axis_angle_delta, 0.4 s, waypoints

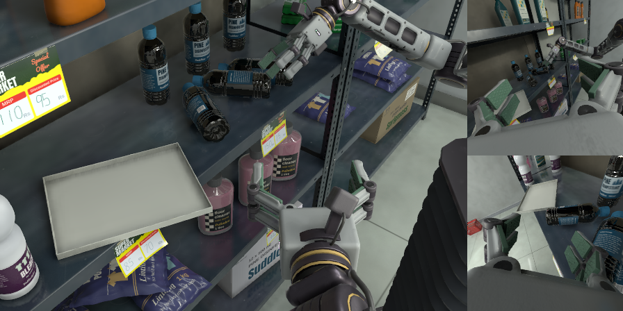R 540 -343 141, 64 61 -47, 39 -78 -49, 92. L 502 164 277, 5 -100 -7, -100 -6 6, 112. Camera 563 618 698, 6 -76 -65, -100 -8 0

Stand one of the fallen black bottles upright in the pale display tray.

right position: 8.2 1.3 -5.9; rotation: 0.07 0.82 -0.57 28.7
left position: 0.0 0.0 0.0; rotation: -0.60 -0.75 -0.28 0.1
